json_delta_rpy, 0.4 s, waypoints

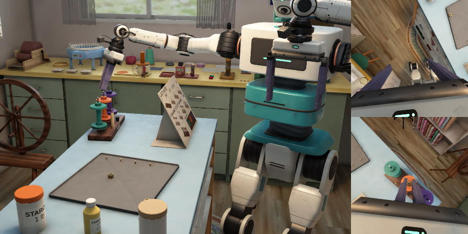R 240 -766 958, 34 -17 -93, -43 -90 0, 17. L 410 161 1101, 0 0 -100, 0 -100 0, 128. Base. Camera 1489 536 1419, -77 -55 -32, -59 81 1

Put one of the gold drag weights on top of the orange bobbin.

{"right": {"position": {"x": 0.5, "y": -0.4, "z": -22.4}, "grip": 0.00}, "left": {"position": {"x": -0.2, "y": 0.0, "z": 0.0}}, "base": {"forward": 0.1, "left": 0.1, "turn_left": 0.0}}
